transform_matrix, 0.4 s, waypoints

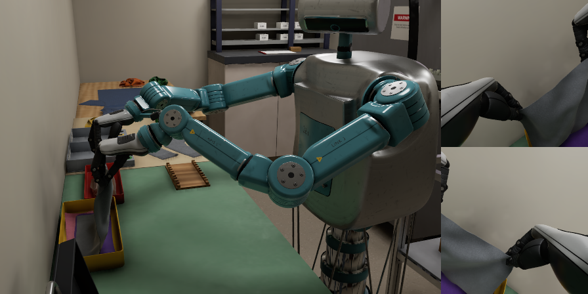R 705 -163 210, 37 17 -91, 93 -1 37, 0, tips 15 43 125, 25 49 125, 4 48 126. L 699 43 210, 37 -18 -91, -93 1 -38, 0, tips 12 -42 126, 21 -49 125, 4 -49 126. Base. Camera 701 1020 589, -27 -91 -31, -96 28 0
right matrix: -0.057 0.928 0.368 0.705 0.986 -0.006 0.168 -0.163 0.158 0.372 -0.915 0.210; gripper: 0.000; thumb: 0.015 0.043 0.125; index: 0.025 0.049 0.125; middle: 0.004 0.048 0.126
left matrix: -0.075 -0.926 0.371 0.699 -0.984 0.008 -0.179 0.043 0.163 -0.378 -0.911 0.210; gripper: 0.000; thumb: 0.012 -0.042 0.126; index: 0.021 -0.049 0.125; middle: 0.004 -0.049 0.126
base: 0.000 0.000 0.000

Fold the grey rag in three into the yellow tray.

right matrix: -0.057 0.929 0.367 0.702 0.986 -0.006 0.168 -0.163 0.158 0.371 -0.915 0.208; thumb: 0.017 0.064 0.116; index: 0.020 0.036 0.120; middle: 0.005 0.039 0.121
left matrix: -0.076 -0.926 0.370 0.696 -0.984 0.009 -0.178 0.043 0.162 -0.378 -0.912 0.207; thumb: 0.018 -0.068 0.116; index: 0.019 -0.036 0.119; middle: 0.005 -0.040 0.122
